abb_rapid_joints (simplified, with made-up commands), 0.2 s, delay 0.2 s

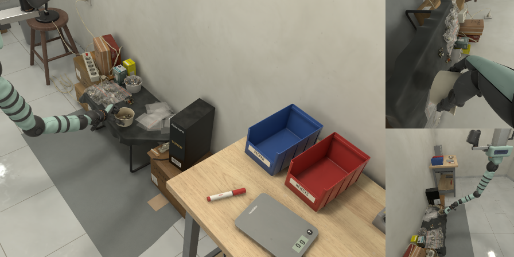R joints -10 10 61 -14 -11 -71, 573 146 87, 76 -25 -60, 31 95 0, 84, tips 15 0 126, 25 96 127, 5 100 126, -12 43 56, -28 40 51. Torso joints 9. Base. Camera -71 -1402 1649, 43 57 -70, 83 -55 6
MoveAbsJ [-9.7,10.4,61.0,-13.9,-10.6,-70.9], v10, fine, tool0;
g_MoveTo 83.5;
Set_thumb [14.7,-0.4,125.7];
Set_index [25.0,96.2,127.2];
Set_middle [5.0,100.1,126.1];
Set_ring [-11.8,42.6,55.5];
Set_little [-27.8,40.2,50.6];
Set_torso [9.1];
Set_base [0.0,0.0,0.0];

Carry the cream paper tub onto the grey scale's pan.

MoveAbsJ [-7.2,5.5,76.5,-14.9,-20.0,-69.1], v400, fine, tool0;
g_MoveTo 68.9;
Set_thumb [14.8,22.7,126.7];
Set_index [25.0,88.3,128.5];
Set_middle [5.0,86.5,125.8];
Set_ring [-11.6,42.2,55.9];
Set_little [-27.4,39.8,50.8];
Set_base [-0.1,0.2,0.0];
